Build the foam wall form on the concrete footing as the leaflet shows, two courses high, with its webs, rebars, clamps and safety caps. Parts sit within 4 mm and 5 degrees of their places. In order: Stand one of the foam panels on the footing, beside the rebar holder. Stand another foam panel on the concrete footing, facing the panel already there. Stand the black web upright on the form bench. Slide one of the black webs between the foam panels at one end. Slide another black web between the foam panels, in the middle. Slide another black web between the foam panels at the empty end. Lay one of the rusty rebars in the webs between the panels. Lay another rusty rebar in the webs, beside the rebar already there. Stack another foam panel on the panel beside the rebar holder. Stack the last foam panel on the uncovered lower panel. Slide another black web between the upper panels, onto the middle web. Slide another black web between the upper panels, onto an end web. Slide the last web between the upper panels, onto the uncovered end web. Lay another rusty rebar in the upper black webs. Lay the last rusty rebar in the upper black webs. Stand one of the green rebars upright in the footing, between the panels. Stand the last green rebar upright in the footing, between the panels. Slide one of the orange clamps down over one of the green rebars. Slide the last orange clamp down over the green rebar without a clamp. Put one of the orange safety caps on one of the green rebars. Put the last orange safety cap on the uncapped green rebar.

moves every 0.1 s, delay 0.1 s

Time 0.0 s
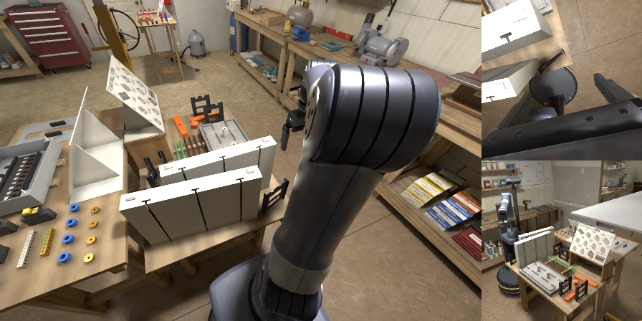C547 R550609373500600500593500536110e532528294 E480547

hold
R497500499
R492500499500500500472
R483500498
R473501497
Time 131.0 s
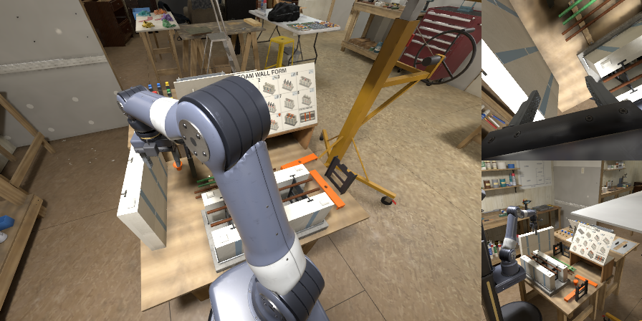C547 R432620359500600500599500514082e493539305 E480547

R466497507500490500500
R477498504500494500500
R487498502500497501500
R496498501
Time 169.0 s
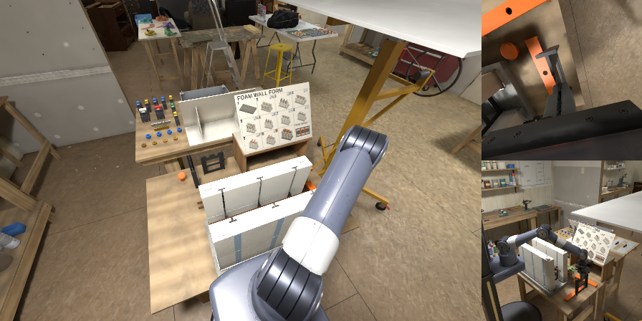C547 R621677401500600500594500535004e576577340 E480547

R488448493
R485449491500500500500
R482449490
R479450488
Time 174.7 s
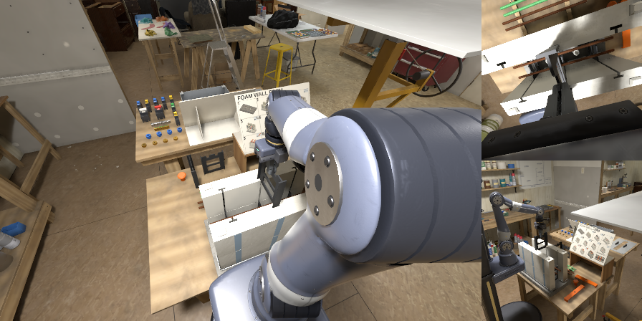C547 R526618350500600500593501536004e528526273 E480547

R500510500
R500515500
R500520500
R500524500
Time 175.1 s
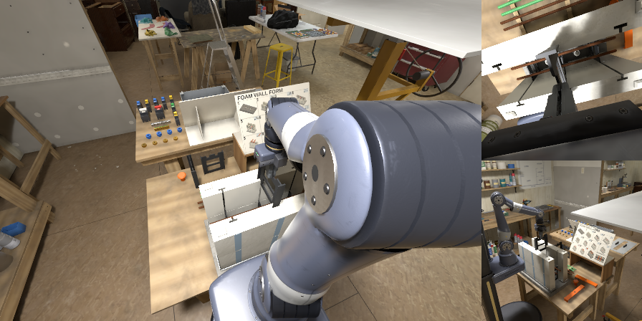C547 R526624350500600500593501536004e528526276 E480547

R500526500
R501526500
R501521500
R500516500
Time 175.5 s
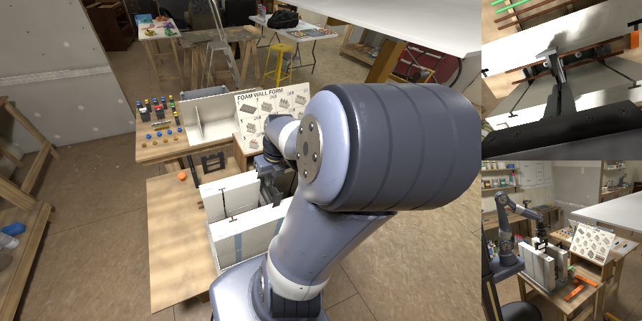C547 R526635350500600500593501536004e527526282 E480547

R500511500
R500507500
hold
hold
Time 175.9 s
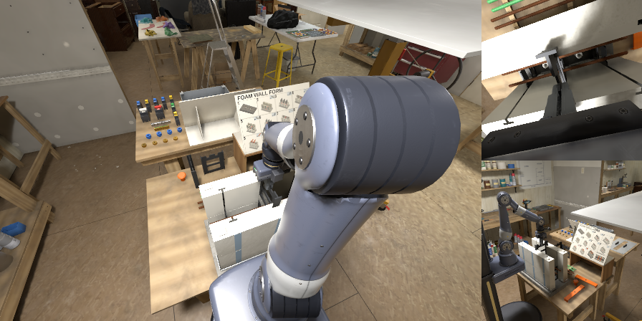C547 R526639350500600499593501536004e527526285 E480547

hold
R501502500
R501504500
R500508500
R499513500
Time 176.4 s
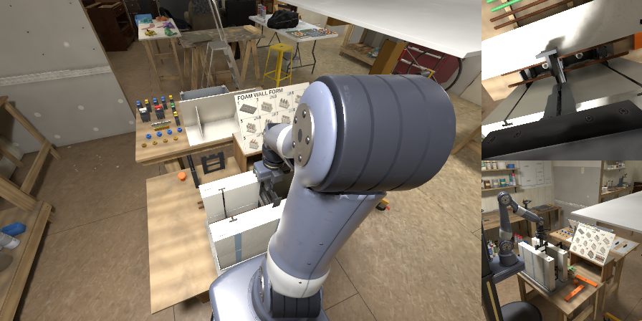C547 R526641350500600499593501536004e527527287 E480547

R499517500
R499519499
R500517500499500499500
R500514500
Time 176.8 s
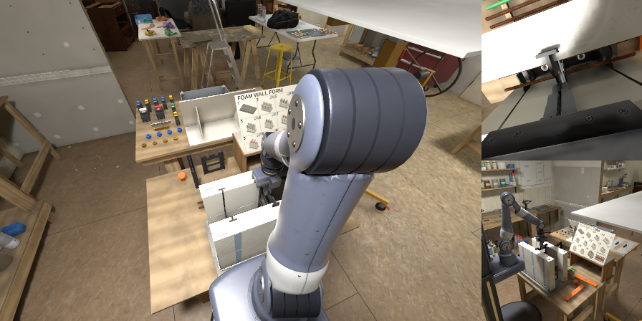C547 R525649350500600499593500536004e527528293 E480547

R500510500500500500500
R501506499
R501502499
R500502499500500500525
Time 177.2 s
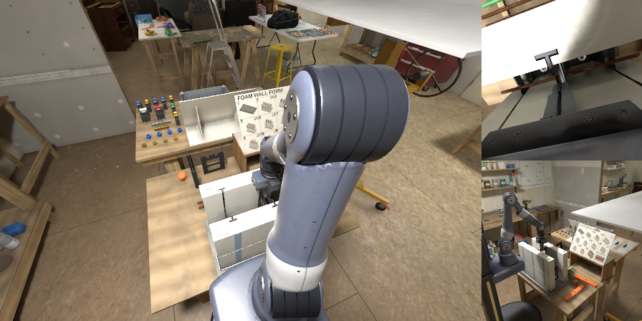C547 R525651350500600499593500536004e527528296 E480547

hold
R501501500
R501500500
hold
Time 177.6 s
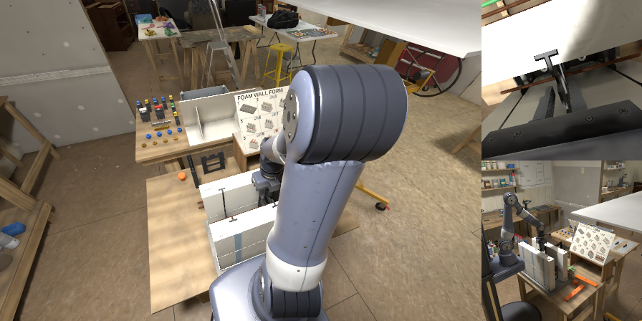C547 R525652350500600499593500536029e527528296 E480547

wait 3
R500493500
R500486500
R500478500
R500473500500500500503
